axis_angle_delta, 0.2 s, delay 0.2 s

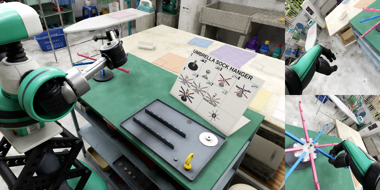R 624 88 995, 6 -5 -100, 64 77 0, 3, tips 15 38 124, 24 56 125, 6 56 125, -10 43 56, -22 42 51. L 396 561 1132, 1 0 -100, -100 0 -1, 18, tips 15 -30 125, 24 -63 125, 6 -63 125, -10 -40 66, -21 -39 60. Base. Camera -176 -811 1578, 61 50 -61, 63 -77 0

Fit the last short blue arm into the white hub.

right position: -0.2 -0.1 -0.7; rotation: 0.89 0.25 -0.39 1.5; gripper: 0.0; thumb: 0.2 1.7 -0.6; index: -0.2 -0.8 -0.3; middle: 0.0 -0.8 -0.4; ring: 0.0 0.0 0.0; little: 0.0 0.0 0.0
left position: 0.0 0.0 0.0; gripper: 1.8; thumb: 0.0 0.0 0.0; middle: 0.0 0.0 0.0; ring: 0.0 0.0 0.0; little: 0.0 0.0 0.0
base: 0.0 0.0 0.0
